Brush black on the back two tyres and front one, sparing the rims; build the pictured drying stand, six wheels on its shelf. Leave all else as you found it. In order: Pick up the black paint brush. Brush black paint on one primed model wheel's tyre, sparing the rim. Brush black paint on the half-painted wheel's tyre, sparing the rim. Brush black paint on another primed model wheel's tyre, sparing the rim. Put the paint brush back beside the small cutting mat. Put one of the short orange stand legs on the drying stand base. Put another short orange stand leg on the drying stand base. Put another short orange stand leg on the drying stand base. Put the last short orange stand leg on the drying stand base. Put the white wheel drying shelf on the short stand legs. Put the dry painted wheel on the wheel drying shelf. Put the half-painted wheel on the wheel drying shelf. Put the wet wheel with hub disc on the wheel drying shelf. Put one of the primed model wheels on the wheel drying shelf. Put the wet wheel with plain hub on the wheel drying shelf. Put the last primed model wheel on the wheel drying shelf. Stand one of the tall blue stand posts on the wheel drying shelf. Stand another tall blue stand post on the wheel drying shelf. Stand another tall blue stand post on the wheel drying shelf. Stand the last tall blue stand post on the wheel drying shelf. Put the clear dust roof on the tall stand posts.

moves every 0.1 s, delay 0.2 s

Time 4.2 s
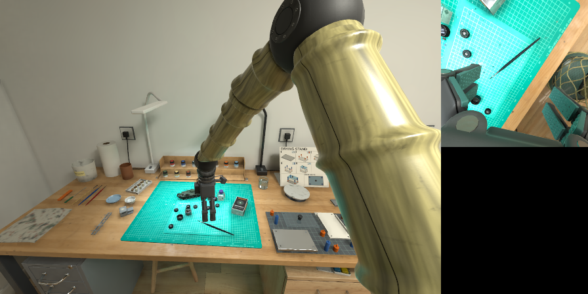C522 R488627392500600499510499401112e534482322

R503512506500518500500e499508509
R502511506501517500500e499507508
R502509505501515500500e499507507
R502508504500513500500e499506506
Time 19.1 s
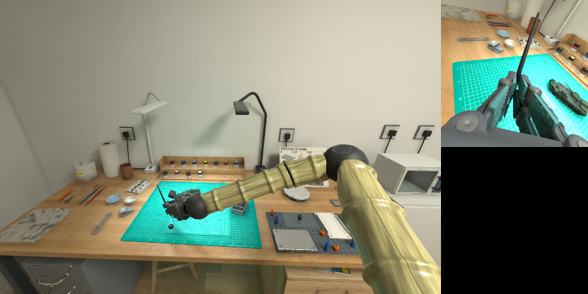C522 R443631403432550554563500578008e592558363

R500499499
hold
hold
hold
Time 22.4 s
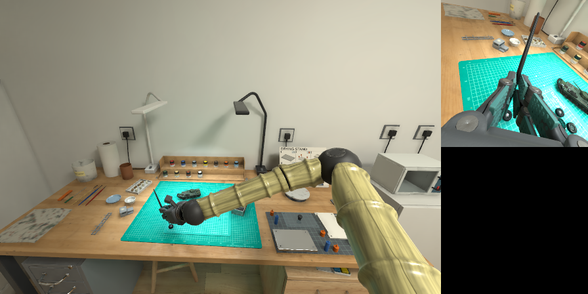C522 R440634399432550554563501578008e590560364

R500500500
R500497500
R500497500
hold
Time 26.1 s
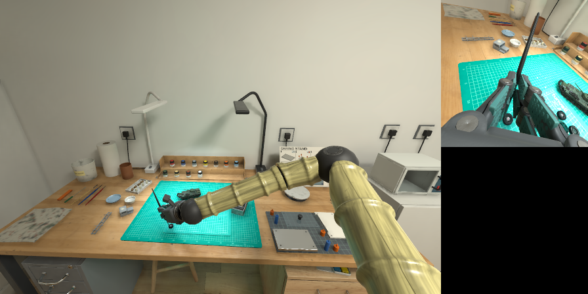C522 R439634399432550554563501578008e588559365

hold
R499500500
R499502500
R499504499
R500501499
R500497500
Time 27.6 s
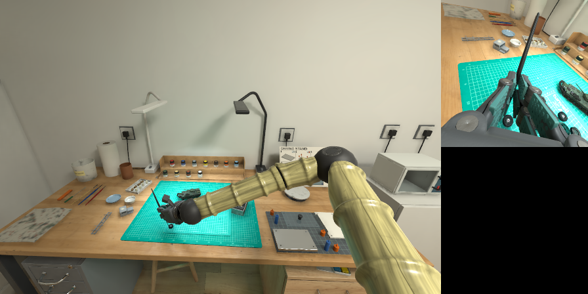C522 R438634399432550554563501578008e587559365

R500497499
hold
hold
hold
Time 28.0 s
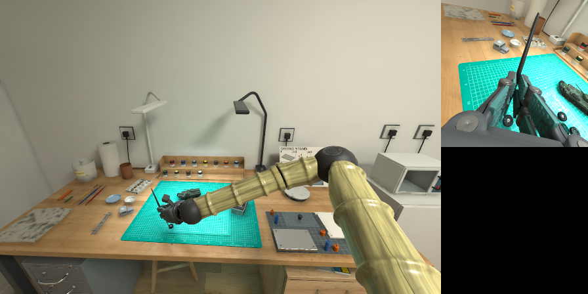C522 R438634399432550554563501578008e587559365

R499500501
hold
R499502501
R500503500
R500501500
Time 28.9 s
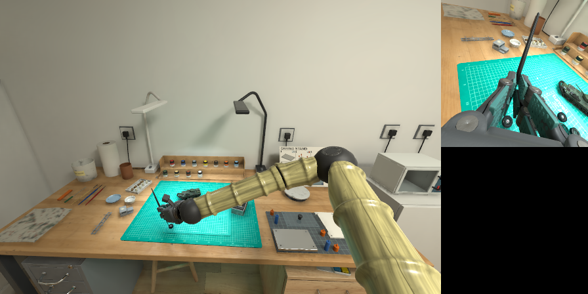C522 R438634400432550554563501578008e587559365

R499499501
R499500501
R499502501
R500503500
R500500500
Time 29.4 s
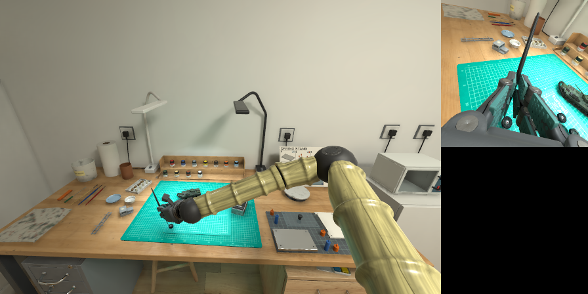C522 R438634400432550554562501578008e587559365

R500497500
R500497500
hold
hold
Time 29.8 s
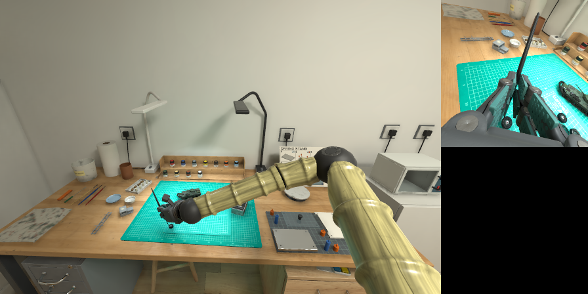C522 R437634400432550554563501578008e587559365

R500500501
hold
R499502501
R499504500
R500501500
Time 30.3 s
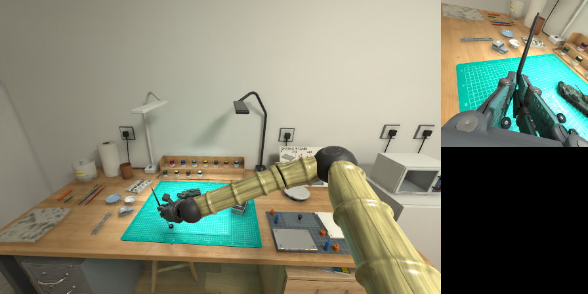C522 R438634400432550554562501578008e587559365

R500497500
R500497500
hold
hold
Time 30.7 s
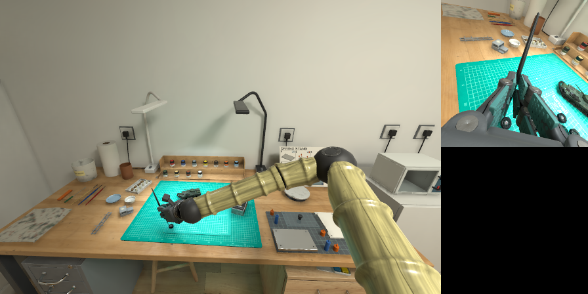C522 R437634401432550554563501578008e587559365

R500500501
hold
R500502501
R500503500
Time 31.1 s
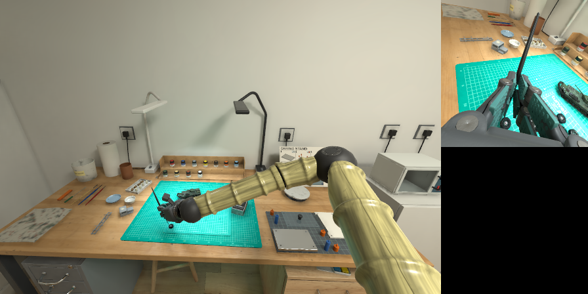C522 R438634401432550554563501578008e587559365

R500500500
R499497500
R499497500
hold
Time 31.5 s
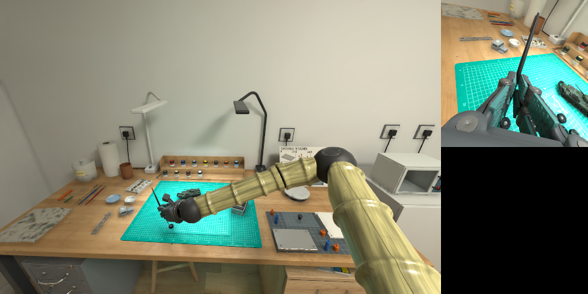C522 R438634401432550554563501578008e587560365

hold
R500500501
R501500501
R501502501
R500503500
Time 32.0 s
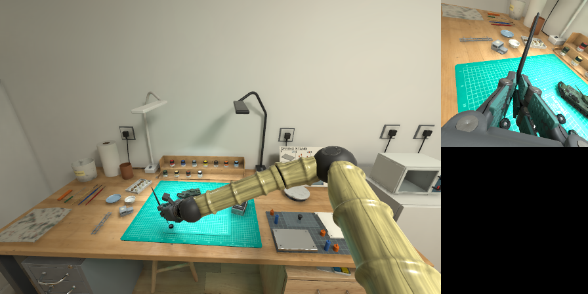C522 R437634401432550554563501578008e587559365

R499501500
R499497500
hold
hold
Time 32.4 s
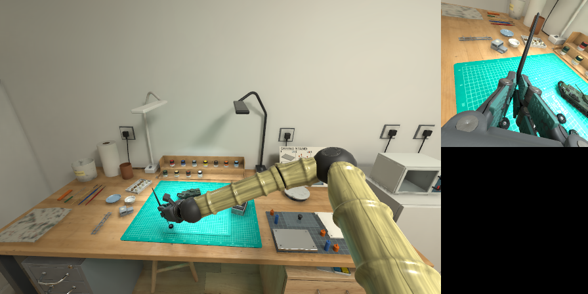C522 R438634402432550554563501578008e587560365

hold
R500500500
R500500501
R500502501
R500503500
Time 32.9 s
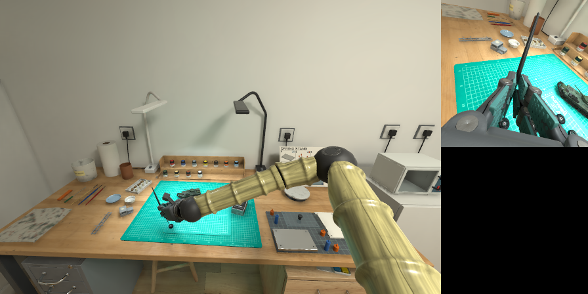C522 R438634402432550554563501578008e587559365

R500500500
R500497500
hold
hold
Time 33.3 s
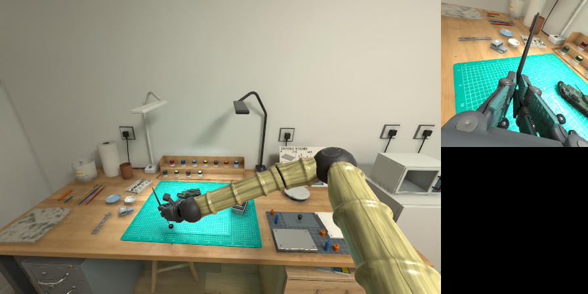C522 R438634402432550554563501578008e587560365

hold
R500499500
R501499501
R501502501
R500504500
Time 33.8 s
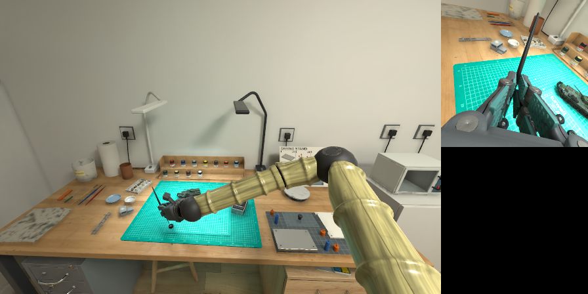C522 R438634402432550554563501578008e587559365

R499501500
R499497500
R500497500
hold
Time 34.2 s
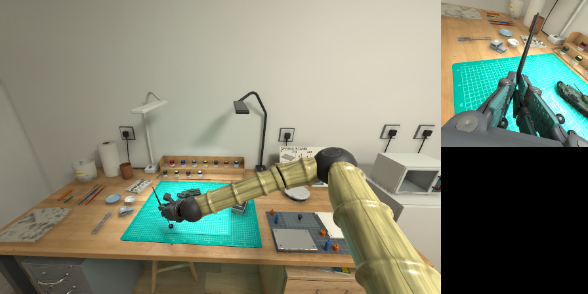C522 R438634402432550554563501578008e587560365

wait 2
R500499500
R500500501
R500502501
R500503500
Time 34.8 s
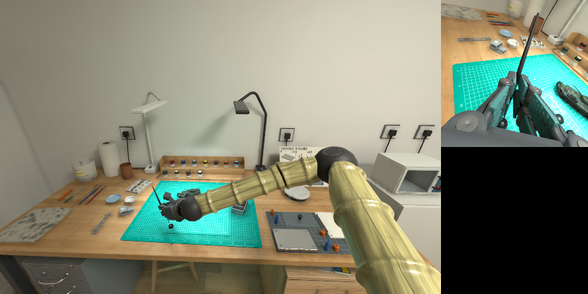C522 R438634403432550554563501578008e587559365

R500500499
R500497499
R500497500
hold
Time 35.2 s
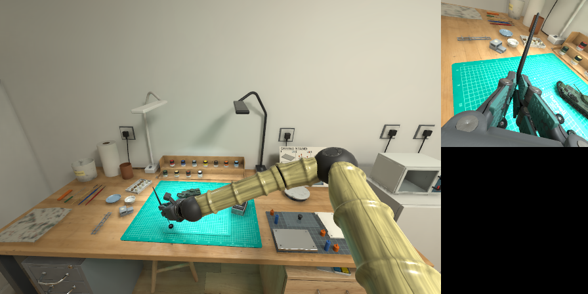C522 R438634403432550554563501578008e588560365

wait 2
R500500500
R501500500
R501502500
R500503500
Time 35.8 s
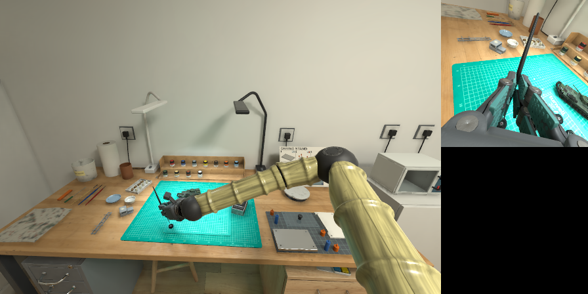C522 R438634403432550554563501578008e588559365

R500501500
R500497500
hold
hold
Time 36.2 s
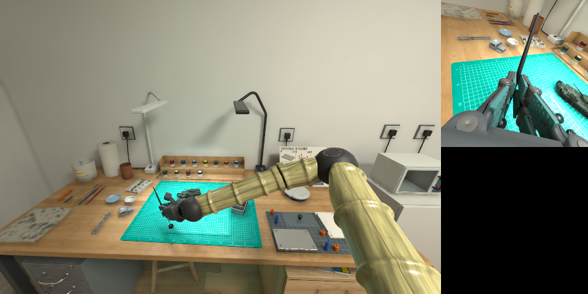C522 R439634403432550554563501578008e588560365

hold
R500499500
R501499501
R501502501
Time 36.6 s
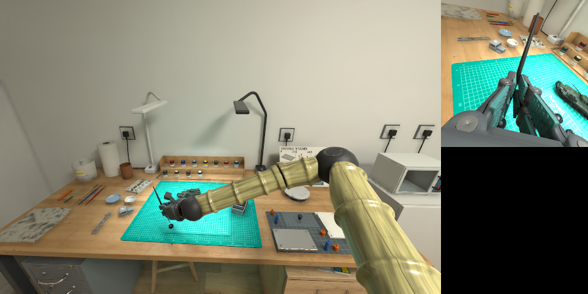C522 R439634403432550554563501578008e588559365

R500504500e497500501
R500501499
R500497499
R500497500
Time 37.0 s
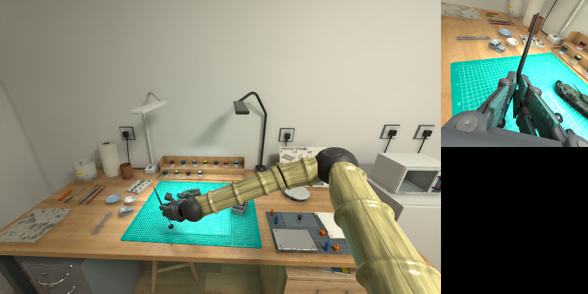C522 R439635403432550554563501578008e588560365

hold
hold
hold
R501500500
R501501500
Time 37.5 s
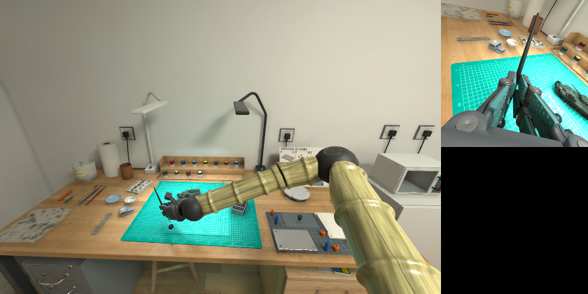C522 R439634403432550554563501578008e588559365

R501502500
R500503500
R500501500
R500497499
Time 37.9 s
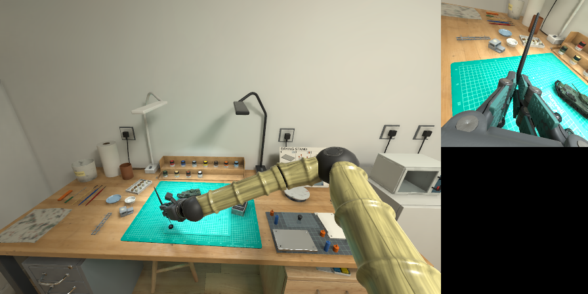C522 R439635403432550554562501578008e588559365

hold
hold
hold
R500500501
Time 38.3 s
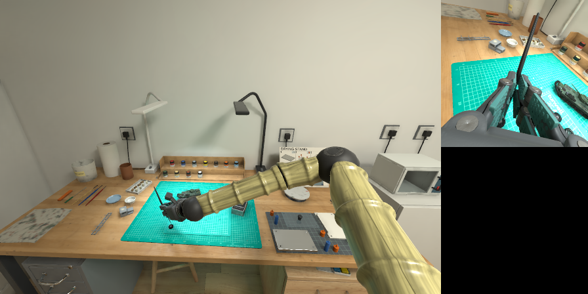C522 R439634403432550554563500578008e588559365

R501500501
R501502501
R500503500
R500500500
R500497499
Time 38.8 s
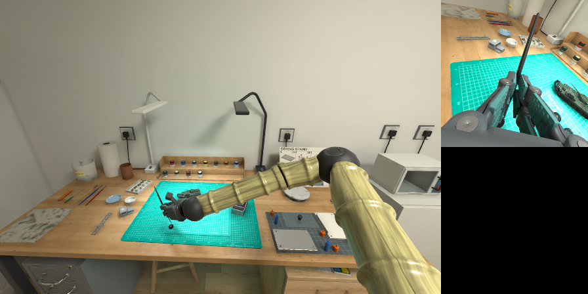C522 R440635404432550554562501578008e589560365

R500497499
hold
hold
R501500500
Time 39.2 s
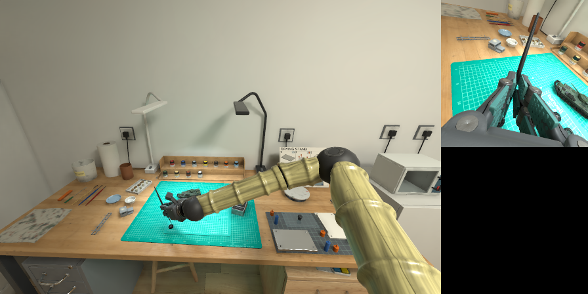C522 R440634403432550554562500578008e589559365

hold
R501502500
R500504500
R500501500
R500497500
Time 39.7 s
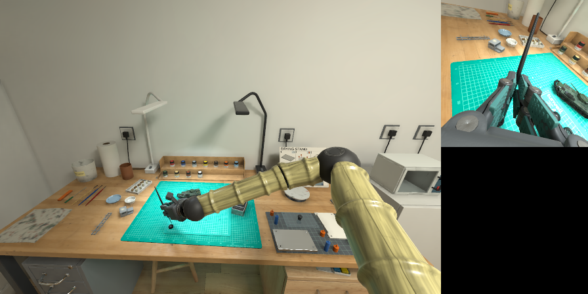C522 R440635403432550554562501578008e589560365

R500497500
hold
hold
R500500499
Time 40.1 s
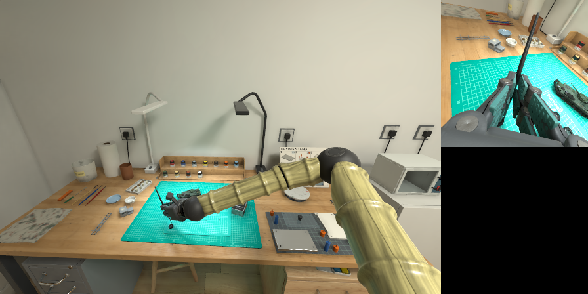C522 R440635404432550554562500578008e589560365

R501500499
R501501499
R501503500
R500501500
R500497500
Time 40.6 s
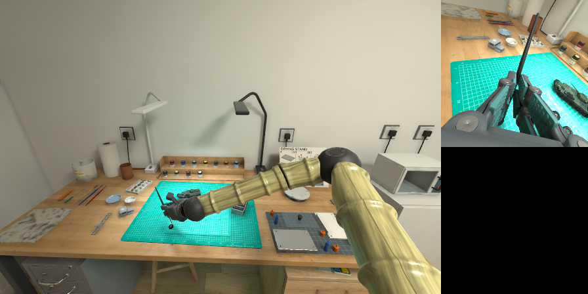C522 R441635403432550554563501578008e590560365

hold
hold
R499500500
hold
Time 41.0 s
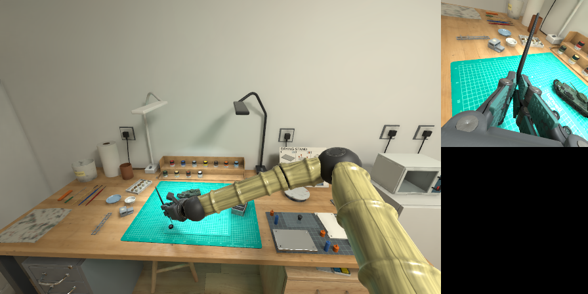C522 R441634403432550554563500578008e590560364

hold
R501500499
R502500499
R501502499
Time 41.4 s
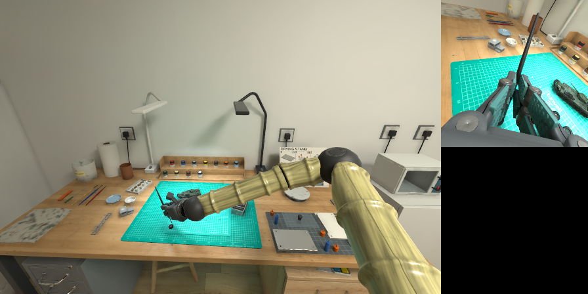C522 R441634403432550554563501578008e590560364

R500503499
R499500500
R500497500
R500497500
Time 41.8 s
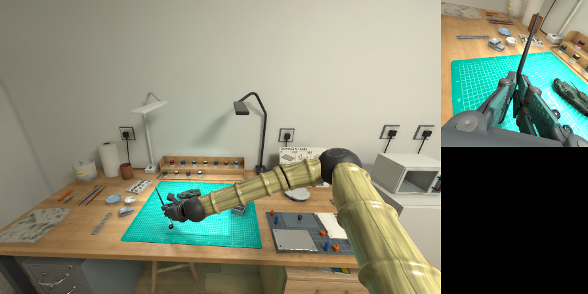C522 R441635403432550554563501578008e590560364

hold
hold
hold
R500500498
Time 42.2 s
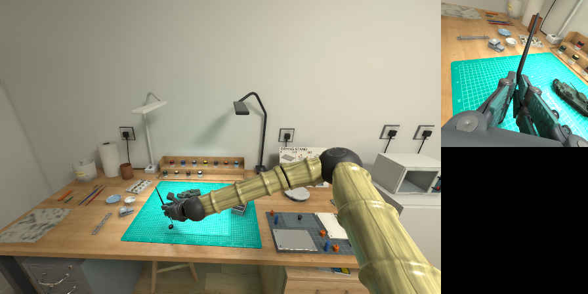C522 R441634403432550554563501578008e590560364

R501500498
R501502499
R500503499
R499500500
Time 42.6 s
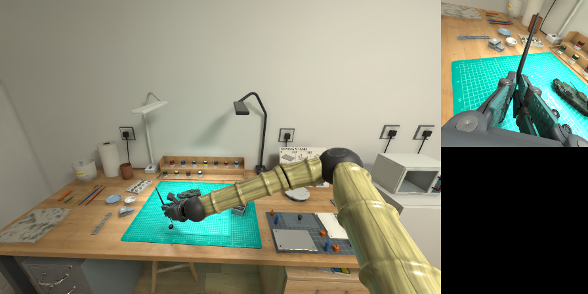C522 R441635403432550554563500578008e591560364

R499497500
R500497499
hold
hold
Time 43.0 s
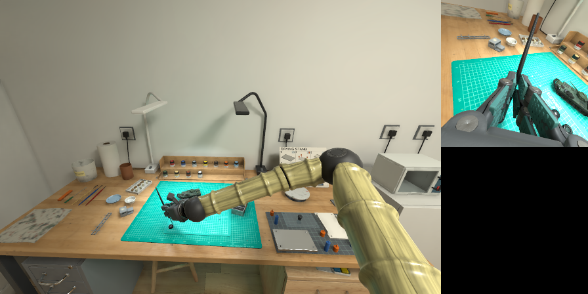C522 R441635403432550554563501578008e591560364

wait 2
R500500499
R501502499
R500503499
R500500500
